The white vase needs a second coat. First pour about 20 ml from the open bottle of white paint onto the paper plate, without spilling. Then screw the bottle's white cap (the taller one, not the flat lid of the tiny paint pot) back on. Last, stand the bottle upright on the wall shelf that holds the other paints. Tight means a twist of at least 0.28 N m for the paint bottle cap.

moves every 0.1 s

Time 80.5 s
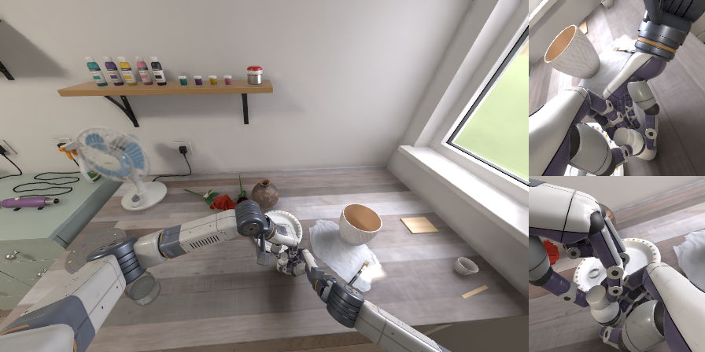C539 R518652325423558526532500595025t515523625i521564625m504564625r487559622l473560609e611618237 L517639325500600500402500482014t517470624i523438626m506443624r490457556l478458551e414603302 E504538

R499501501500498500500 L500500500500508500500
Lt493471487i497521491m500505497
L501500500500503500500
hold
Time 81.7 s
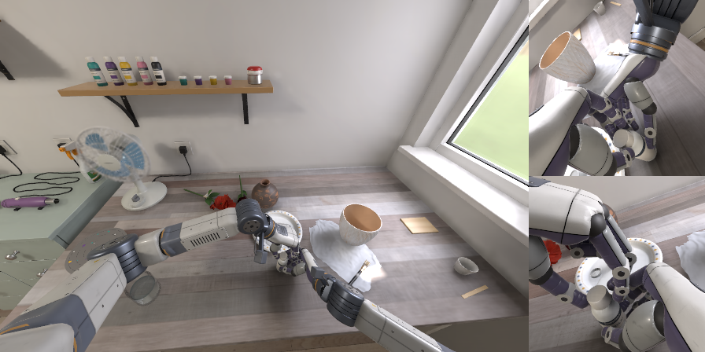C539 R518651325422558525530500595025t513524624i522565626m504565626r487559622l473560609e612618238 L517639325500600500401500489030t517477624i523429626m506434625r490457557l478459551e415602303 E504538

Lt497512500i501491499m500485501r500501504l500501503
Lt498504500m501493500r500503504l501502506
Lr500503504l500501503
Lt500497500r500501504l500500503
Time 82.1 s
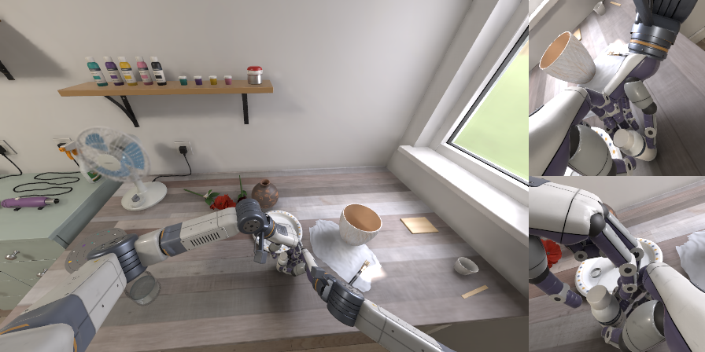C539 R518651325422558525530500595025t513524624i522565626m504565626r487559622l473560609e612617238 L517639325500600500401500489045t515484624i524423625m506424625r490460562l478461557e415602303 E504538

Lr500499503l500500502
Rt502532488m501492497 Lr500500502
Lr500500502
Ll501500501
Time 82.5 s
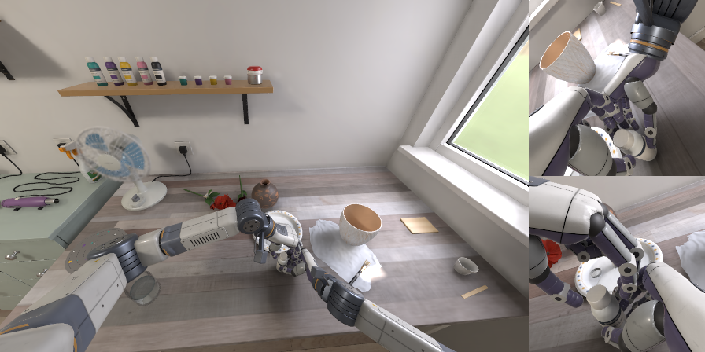C539 R518651325422558525530500595025t513525624i522565626m504565626r487559622l473560609e612617238 L517639325500600500401500489044t515483624i524423625m507424625r490460565l478461559e415602303 E504538

L500500500m500499501
L500499500
L500494500
L499487500
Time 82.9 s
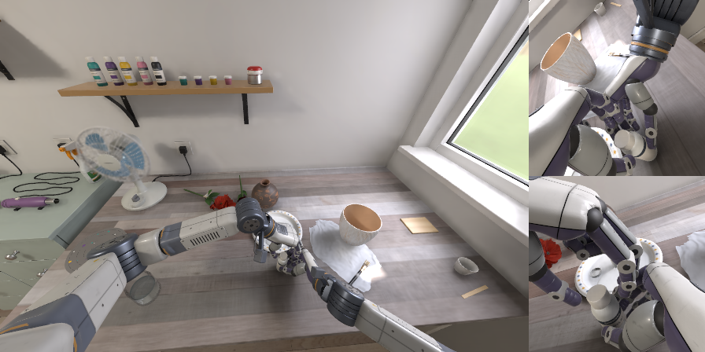C539 R518651325422558525530500595025t514525624i522565626m504565626r487559622l473560609e612617238 L517638325500600500401500489044t515483624i524423625m507423626r490460566l479461559e415601304 E504538

L496481501499499500500
L492476502497497498500
R501501500t503531489i498478491m500492497 L486474504496494497500m500501499
R500499500 L478475506495490496500
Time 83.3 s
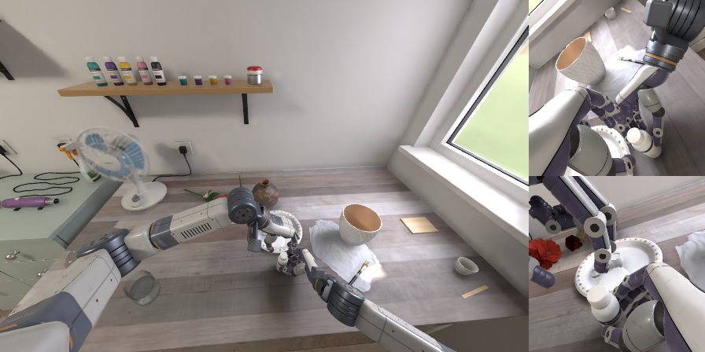C539 R518651325422558525530500595025t513525624i521565626m504565626r487559622l473560609e612617238 L512628326503600497401502483044t515483624i524423625m507424625r490460566l479461559e411598304 E504538

R501494501 L472477507493488494500
R502487502500501500500 L467480507492487493500
R506478504500504500500 L465480507491485493500
R512471506500507500500 L464481507491485493500
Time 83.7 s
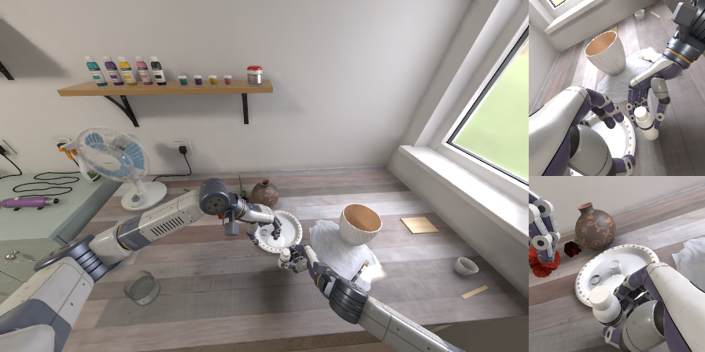C539 R520645326423558527534500594025t513525624i520565626m504566626r487559622l473560609e613616238 L500619329514598487407508463044t515483624i524423625m507424625r490460566l479461559e399595298 E504538

R519465509500510500500e509491503 L464481507491485492500e466487478
R526462512500513500500e509490504 L465482508492485492500
R530461515500516500500e507492504 L465481508492485493500
R532460516500518500500t505531489e504494506 L465481507491485493500
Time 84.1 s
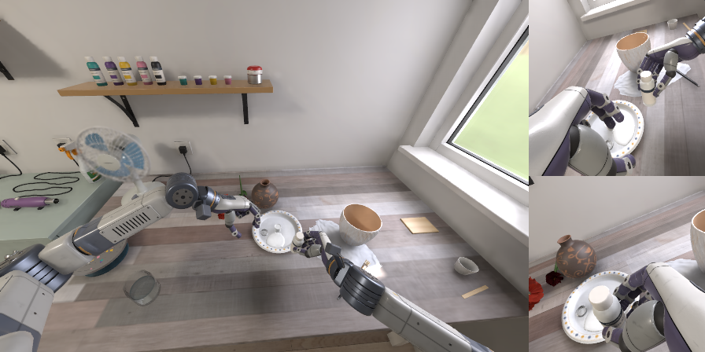C539 R531630331430558542551500586025t513525624i520565625m504566626r487559622l473560609e617612239 L485611332528594480419512443044t515483624i524423625m507424625r490460566l479461559e385590289 E504538

R533460516500518500500e503495509 L464481507491485493500
R533460516500518500500e501496512 L464482507491485492500
R533459517500519500500e500496517 L466483507492486493500
R532460517500519500500 L472485506493488494500
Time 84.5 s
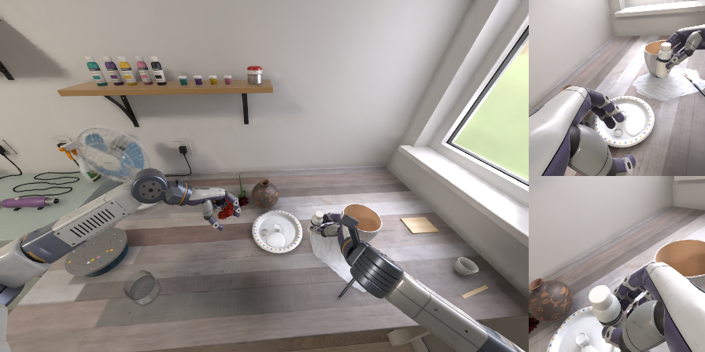C539 R545613338443558558572500570025t513525624i520565626m504566626r487559622l473560609e618610244 L472603335542588476433512426044t515483624i524423625m507424625r490460566l479461559e374583279 E504538

R533460518500519500500 L478488505495491495500
R533461518500518500500t506531489 L485493503496494497500
R530463517500517500500e495495527 L491496502498496499500
R527467515500515500500
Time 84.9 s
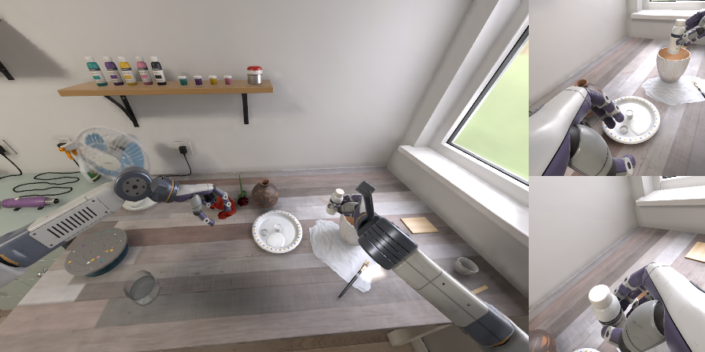C539 R559598345459558570586501550025t514525624i520565626m504565626r487559622l473560609e616609254 L467600336547585476440511421044t515483624i524423625m507424625r490460566l479461559e370579274 E504538

R521474512500512500500
R515482508500509500500
R508490505500505500500
R503496502
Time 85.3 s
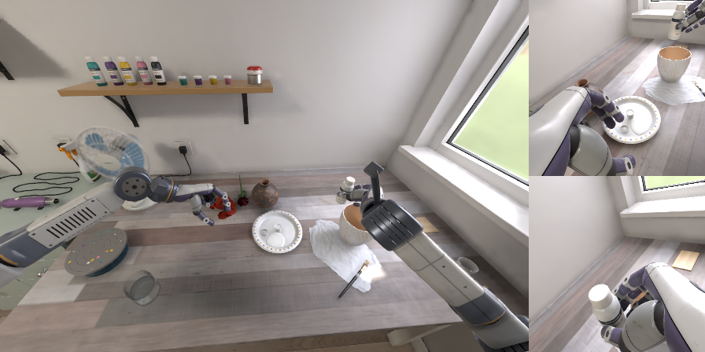C539 R564591348466558574591501541025t514525624i520565626m504565626r487559622l473560609e614607260 L467601336547585476440511421044t515483624i524423625m507424625r490460566l479461559e370579273 E504538

R501499501
hold
hold
hold
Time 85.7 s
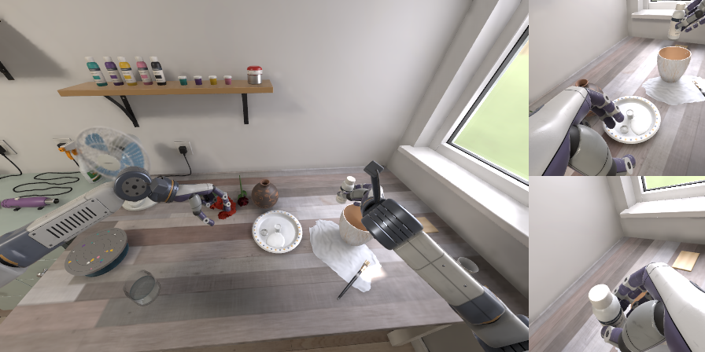C539 R564591349466558574591501541025t514525624i520565626m504565626r487559622l473560609e614607261 L467601336547585476440511421044t515483624i524423625m507424625r490460566l479461559e370579273 E504538

B500500506
B500500517
B500500529
B500500539
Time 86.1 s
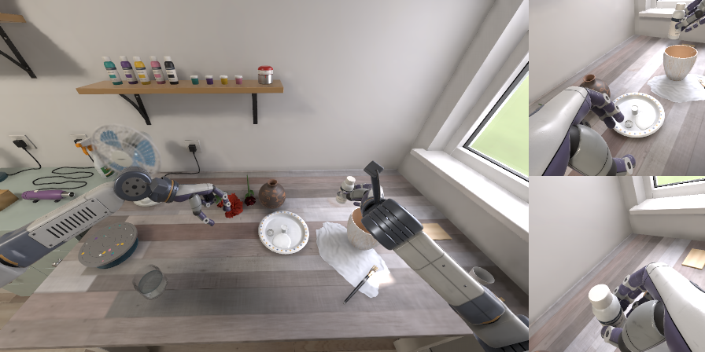C539 R564591349466558574591501541025t514525624i520565626m504565626r487559622l473560609e615607259 L467600336547585476440511421044t515483624i524423625m507424625r490460566l479461559e371579275 E504538

B500500549
B500500559
B500500566
B500500571
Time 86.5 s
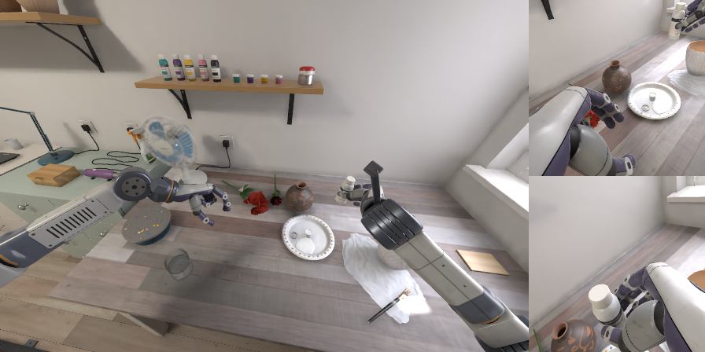C539 R564591349466558574591501541025t514525624i520565626m504565625r487559622l473560609e615607258 L467601336547585476440511421044t515483624i524423625m507424625r490460566l479461559e371579277 E504538

B500500575
B500500578
B500500577
B500500575
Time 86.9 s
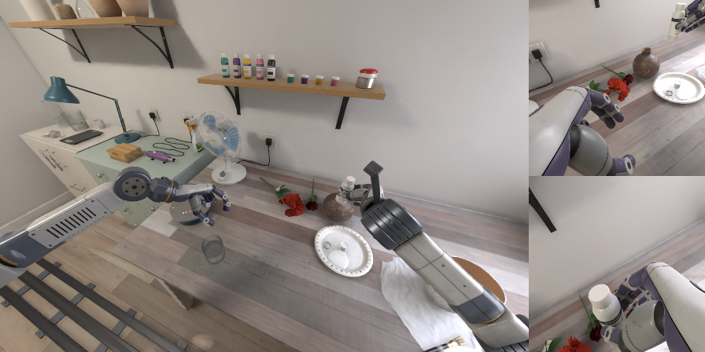C539 R564591349467558574591501541025t514525624i520565626m504565625r487559622l473560609e615607257 L467601336547585476440511421044t515483624i524423625m507424625r490460566l479461559e372579277 E504538

B500500572
B500500567
B500500560
B500500550
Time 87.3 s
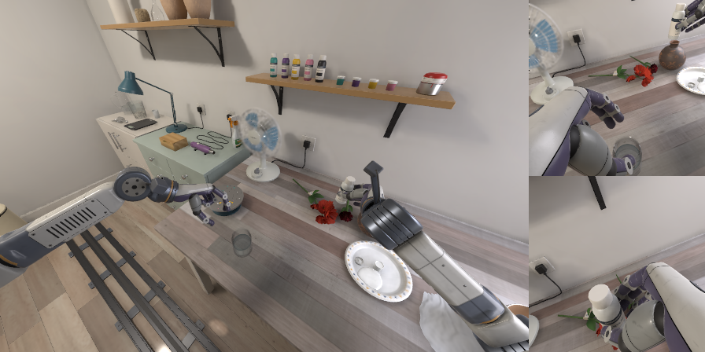C539 R565591349467558574591501541025t514525624i520565626m504565625r487559622l473560609e615607259 L467601336547585476440511421044t515483624i524423625m507424625r490460566l479461559e371579276 E504538

B500500541
B500500530
B500500518
hold
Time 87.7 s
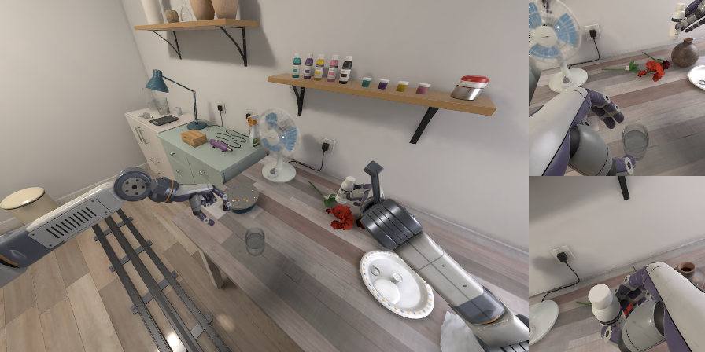C539 R565591349467558574591501541025t514525624i520565626m504565625r487559622l473560609e614607261 L467601336547585476440511421044t515483624i524423625m507424625r490460566l479461559e370579274 E504538

hold
R501499500 B500500500
R504496501500501500500
R508491502500502500500
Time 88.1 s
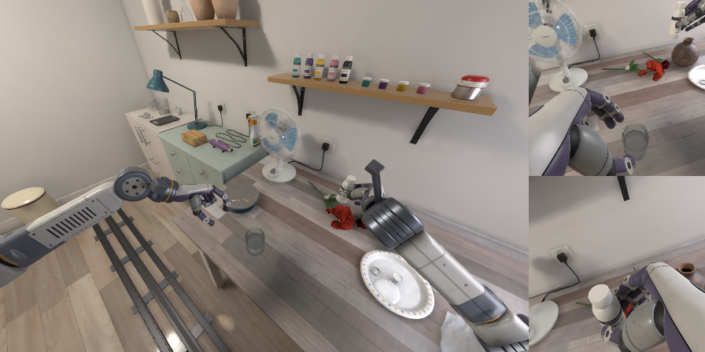C539 R565590349467558574592501540025t514525624i520565626m504565625r487559622l473560609e614607261 L467601336547585476440511421044t515483624i524423625m507424625r490460566l479461559e370579273 E504538

R515483505500504500500
R522476507499506500500
R528469509499507500500
R532464510499508500500e505479517
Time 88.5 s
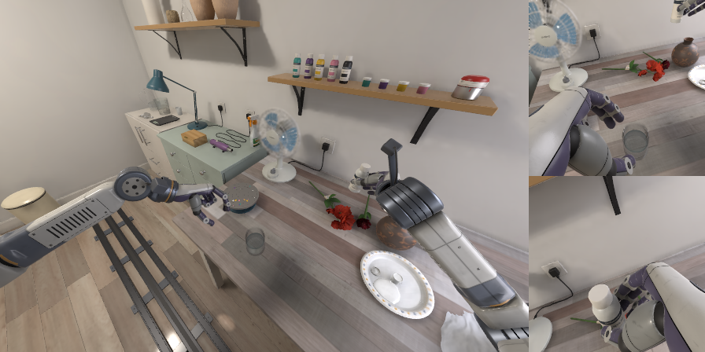C539 R575579352473559576595501532025t514525624i520565626m504565625r487559622l473560609e615603265 L467601336547585476440511421044t515483624i524423625m507424625r490460566l479461559e370579273 E504538

R534461510499510500500e506476519
R535460510499510499500
R535461511499509499500i500477491m500491496
R535461511499509500500
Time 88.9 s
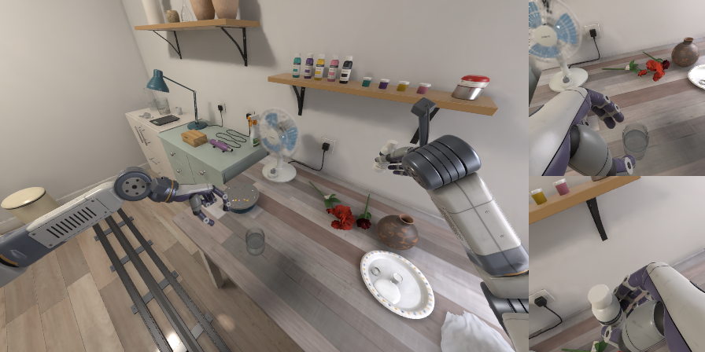C539 R590563356484560578598501520025t514525624i522565626m504565625r487559622l473560609e617593272 L467600336547585476440511421044t515483624i524423625m507424625r490460566l479461559e370579273 E504538

R534461511499510500500
R534460511499510500500e502471517
R534461511499509500500e502470515
R535461511499509500500e502471513
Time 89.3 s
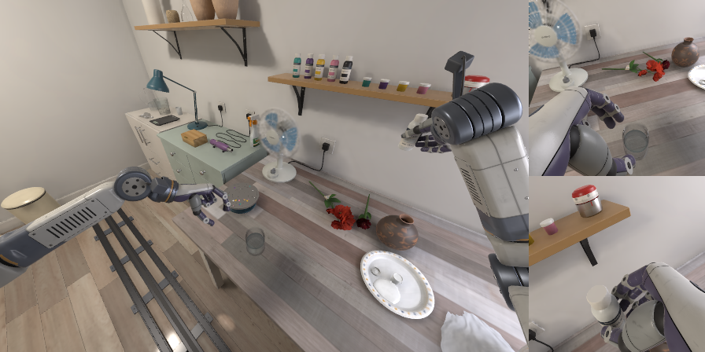C539 R605547360494562578600502507025t514525624i523565626m504565625r487559622l473560609e618582279 L467601336547585476440511421044t515483624i524423625m507424625r490460566l479461559e370579273 E504538

R535461511500509499500e499470514
R535460511500510499500e498469514
R534461511499510500500e497468513
R533461512499510500500
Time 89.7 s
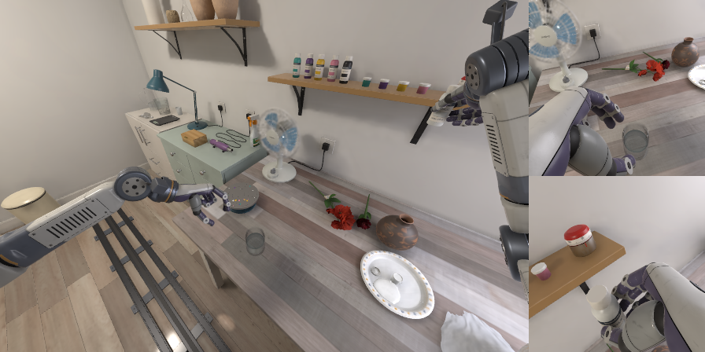C539 R620531365504563577600502493025t514525624i523565626m504565625r487559622l473560609e617569285 L467601336547585476440511421044t515483624i524423625m507424625r490460566l479461559e370579273 E504538

R530465515499509499500
R527469519500509499500
R522474526500509499500
R517479531500508500500t506531489
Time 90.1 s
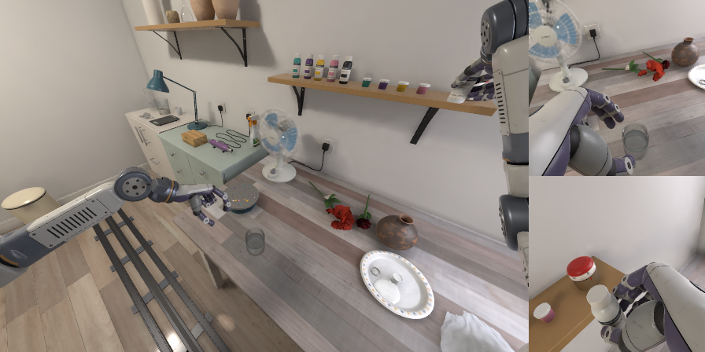C539 R631519373514564575598501481025t514525624i523565626m504565625r487559622l473560609e613556292 L467601336547585476440511421044t515483624i524423625m507424625r490460566l479461559e370579274 E504538

R512484532500507500500
R508489528500506499500
R504493521500505499500
R502496514
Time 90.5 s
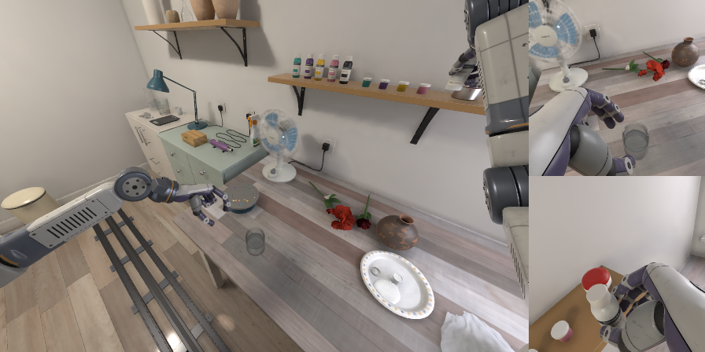C539 R634515383520565573596501473025t516524624i523565626m504565625r487559622l473560609e604546298 L467601336547585476440511421044t515483624i524423625m507424625r490460566l479461559e370579273 E504538

R501498507
R501500503500501500500
R500500501
hold
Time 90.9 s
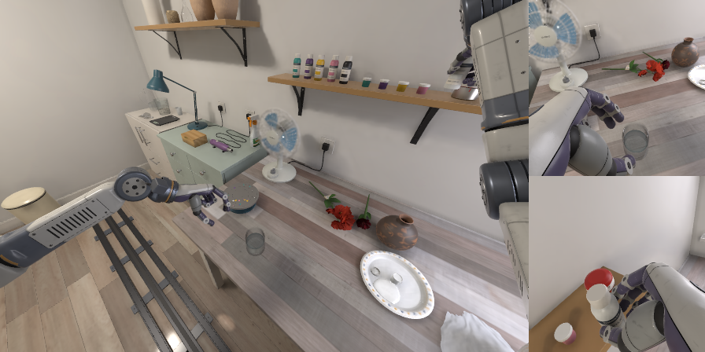C539 R635515385521565573596501472025t516524624i523565626m504565625r487559622l473560609e602544299 L467601336547585476440511421044t515483624i524423625m507424625r490460566l479461559e370579273 E504538

hold
hold
R501500504
R502501509501500499500
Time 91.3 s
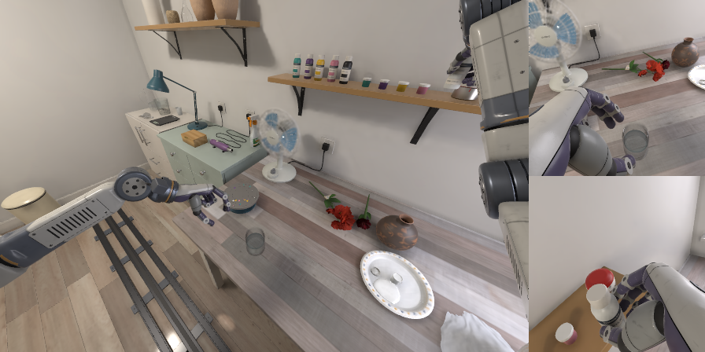C539 R635515386521565573596501472025t516524624i523565626m504565625r487559622l473560609e602544299 L467601336547585476440511421044t515483624i524423625m507424625r490460566l479461559e370579274 E504538

R502502516
R503504520
R503506522
R504509521501500499500
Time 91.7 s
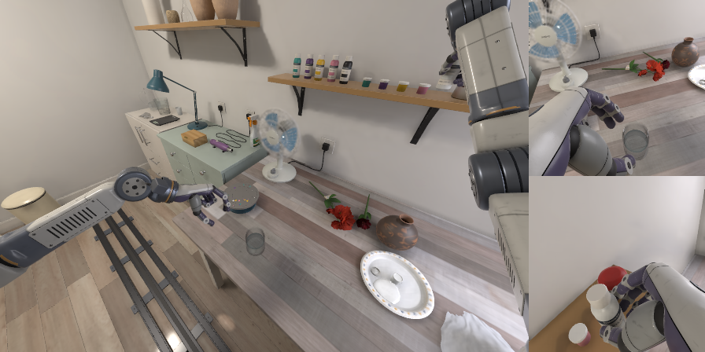C539 R636517394521564574596500472025t516524624i523565626m504565625r487559622l473560609e598541301 L467601336547585476440511421044t515483624i524423625m507424625r490460566l479461559e370579273 E504538

R503510518
R503511512
R502508507
R501506504
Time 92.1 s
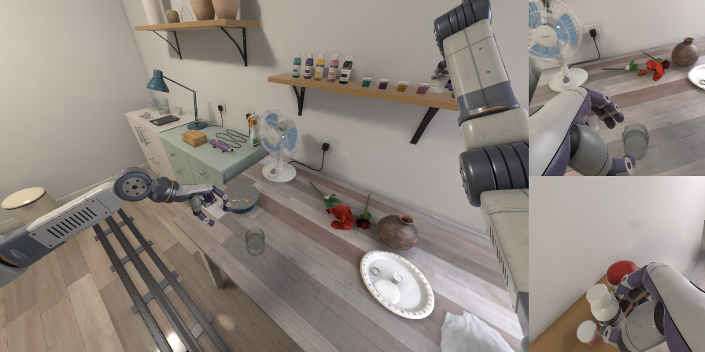C539 R637521398522563574596500472025t516524624i523565626m504565625r487559622l473560609e595540303 L467601336547585476440511421044t515483624i524423625m507424625r490460566l479461559e370579273 E504538

hold
R500501500
Rt503531490i497477491m500492498
hold
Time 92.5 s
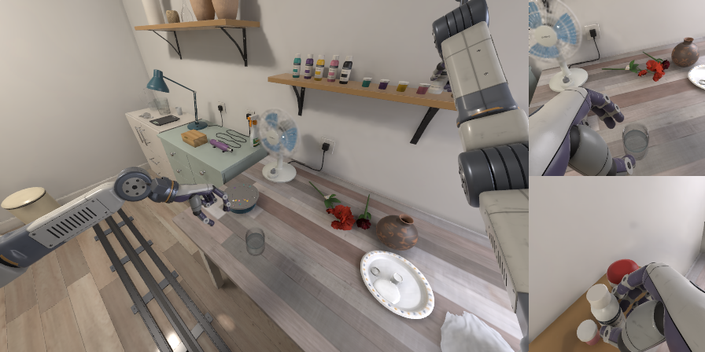C539 R637521399522563574596499472025t516524625i523565626m503565625r487559622l473560609e595540303 L467601336547585476440511421044t515483624i524423625m507424625r490460566l479461559e370579273 E504538

hold
R500501500
R500503500
R500505500
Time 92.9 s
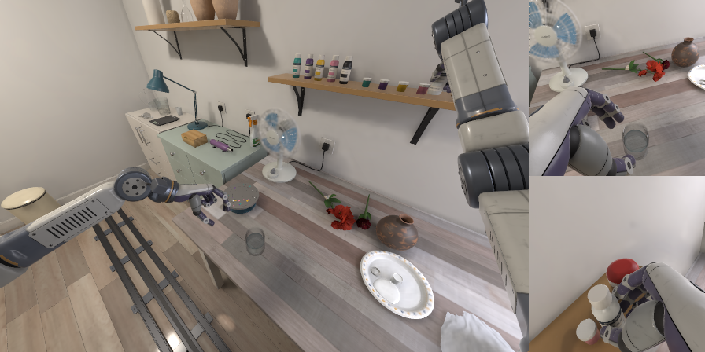C539 R637522399522563574596499472025t515524625i522565626m503564625r487559622l473560609e595541303 L467601336547585476440511421044t515483624i524423625m507424625r490460566l479461559e370579273 E504538

R500506500
R500506500
R500506500
R500506500
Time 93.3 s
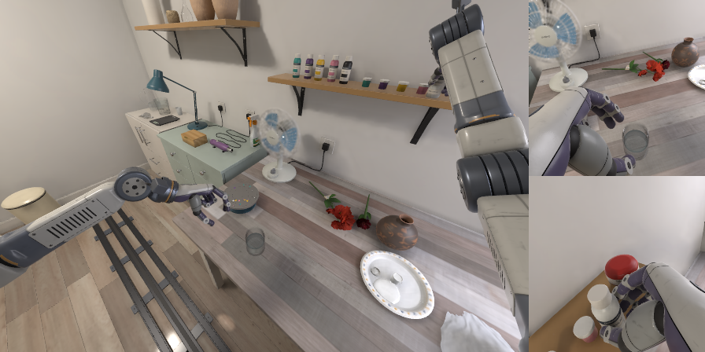C539 R637524399522563574596499472025t516524625i522565626m503564625r487559622l473560609e596543303 L467601336547585476440511421044t515483624i524423625m507424625r490460566l479461559e370579273 E504538

R500506500
R500499500
hold
hold
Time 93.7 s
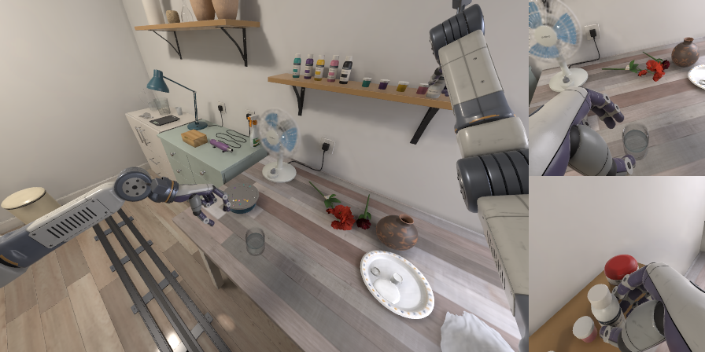C539 R637524399522563574596500472025t516524625i522565626m503564625r487559622l473560609e596543303 L467601336547585476440511421044t515483624i524423625m507424625r490460566l479461559e370579273 E504538

hold
hold
hold
R500500501t501517496i499488496m501496498
